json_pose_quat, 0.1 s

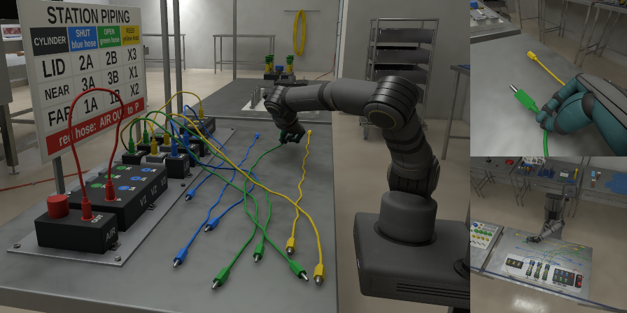R 389 -198 7, 41 -47 -78, -85 -51 -14, 0, tips 11 39 95, 17 26 96, 5 36 63. Base. Camera 293 1011 357, 19 -93 -31, -98 -20 0
{"arm": {"position": [0.389, -0.198, 0.007], "rotation": [0.104, 0.810, -0.483, 0.316], "gripper": 0.000, "thumb": [0.011, 0.039, 0.095], "index": [0.017, 0.026, 0.096], "middle": [0.005, 0.036, 0.063]}, "base": [0.000, 0.000, 0.000]}

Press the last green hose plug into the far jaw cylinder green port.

{"arm": {"position": [0.389, -0.198, 0.011], "gripper": 0.058, "thumb": [0.014, -0.001, 0.101], "index": [0.014, 0.100, 0.098]}}
